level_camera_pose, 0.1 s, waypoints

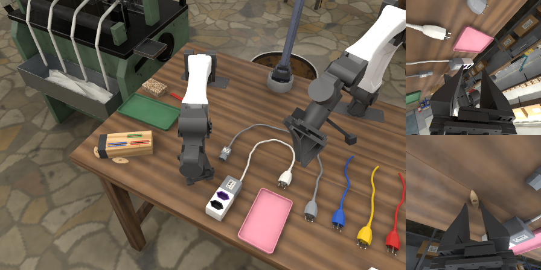R -31 779 536, 2 100 -5, 96 0 30, 27. L 270 653 479, -51 71 -49, 1 -57 -82, 40. Camera 1647, 0 75 66, 100 0 0
R492695384502600495596500530027 L567663370449571451501443418040

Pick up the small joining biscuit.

R493696384501600492595501531021
